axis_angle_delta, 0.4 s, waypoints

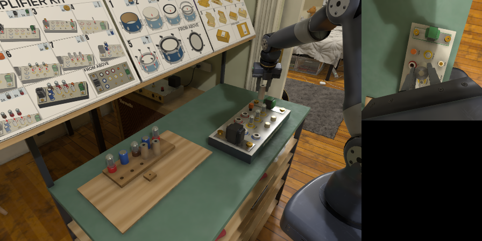R 570 -217 202, 18 -18 -97, -71 -71 0, 29. Base. Camera -27 611 647, 71 -46 -54, -56 -83 -2

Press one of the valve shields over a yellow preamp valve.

position: 0.0 -3.8 -3.1; rotation: 0.07 0.07 -0.99 6.6; gripper: 1.7
base: 0.0 0.0 0.0
